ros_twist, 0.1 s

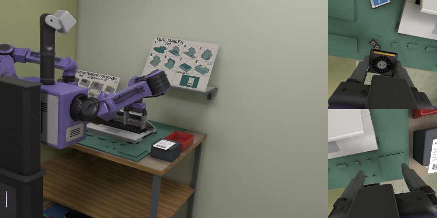R 411 -248 956, 0 0 -100, 0 -100 0, 94. L 379 170 997, 0 0 -100, -1 -100 0, 63. Base. Camera -1002 -1055 1486, 88 40 -26, 44 -89 10

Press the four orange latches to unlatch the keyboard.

right_twist: {linear: {x: 0.000, y: 0.000, z: 0.000}, angular: {x: 0.00, y: 0.00, z: 0.00}}
right_gripper: {position: 0.094}
left_twist: {linear: {x: 0.065, y: 0.066, z: -0.100}, angular: {x: 0.00, y: 0.00, z: 0.00}}
left_gripper: {position: 0.053}
cmd_vel: {linear: {x: 0.000, y: 0.000}, angular: {z: 0.00}}
